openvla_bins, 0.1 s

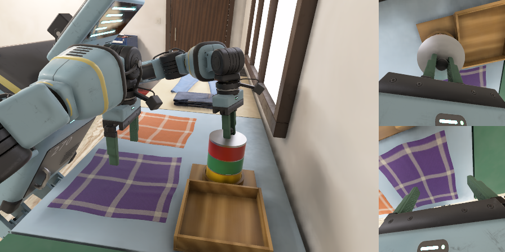R -159 53 624, -6 91 41, -18 39 -90, 110. L 120 19 756, 8 94 32, -54 31 -78, 24. Base. Camera 498, 5 -91 -41

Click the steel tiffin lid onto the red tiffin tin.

128 129 128 128 126 127 255 128 123 126 128 128 127 98 128 128 128
